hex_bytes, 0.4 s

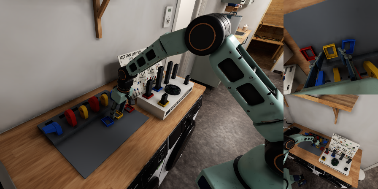R -90 564 606, -19 97 15, -60 0 -80, 57. Base. Camera 604, 5 58 81, 100 -9 0

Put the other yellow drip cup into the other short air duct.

80C7F983D7FA809802B1F800800800
